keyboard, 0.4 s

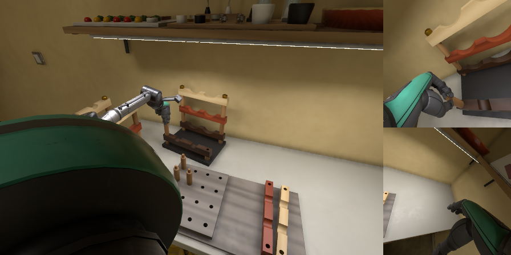R 429 194 94, 0 100 0, 82 0 57, 96, tips 15 -12 123, 21 106 124, 4 106 125, -13 107 122, -28 104 102. L -132 460 771, 0 100 5, -11 5 -99, 4, tips 15 -34 124, 24 -51 126, 6 -54 124, -10 -42 59, -22 -40 54. Base. Head 56 33. Camera 617, -1 54 84, 100 1 0

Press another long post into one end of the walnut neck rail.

L> d2 r16 w1 x4
